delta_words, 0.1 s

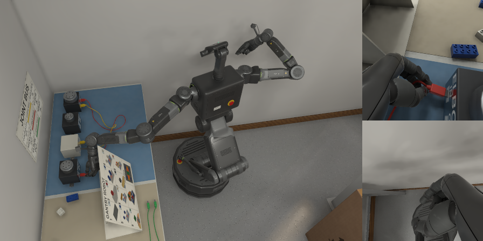R 428 1337 1609, -73 54 -41, -2 58 81, 18, tips 15 24 125, 15 70 125, 7 44 74, -10 41 66, -21 39 59. L -501 1618 827, -52 83 -21, -62 -20 76, 0, tips 14 -47 122, 25 -53 125, 5 -49 122, -10 -42 56, -22 -42 51. Base. Camera 1652, 3 79 61, 100 -3 0

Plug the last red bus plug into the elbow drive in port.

R left 1 tipaway 0 open 1t500500500i499499500m500500500r500500500l500500500 L left 17 up 3 away 7 cw 1 tipleft 1 open 1t505472483i494519492m500513493r500500500l500500500 B500500500
